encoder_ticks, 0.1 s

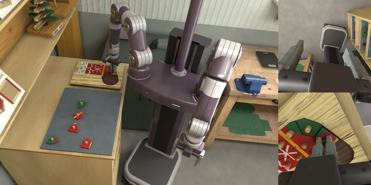R joints 124 28 51 89 1 11 56, -119 -461 47, 0 0 -100, 1 100 0, 11. L joints 3 16 14 116 0 33 -3, 393 207 236, 0 0 -100, 0 -100 0, 94. Torso joints 872. Base. Camera 950 193 1127, -64 -27 -72, -45 89 7
3454,2371,2630,3064,2064,2174,2682,11,2085,2235,2213,3364,2048,2429,2011,94,872,0,0,2048

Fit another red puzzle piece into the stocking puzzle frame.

3453,2378,2632,3059,2065,2169,2683,0,2085,2235,2213,3364,2048,2429,2011,94,872,0,0,2048
